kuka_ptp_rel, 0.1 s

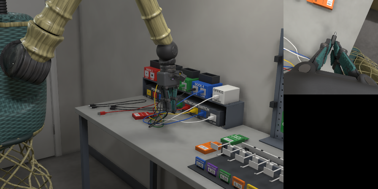R joints 154 16 -12 124 -33 -30 104, 574 -413 946, -1 -12 -99, -100 4 1, 11. Torso joints 601. Base. Camera -367 -1544 1413, 56 79 -27, 82 -58 0

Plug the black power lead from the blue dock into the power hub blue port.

PTP_REL {A1 -0.72, A2 -0.87, A3 3.14, A4 -0.52, A5 -1.14, A6 -0.46, A7 -1.27}
GRIP(0.1)
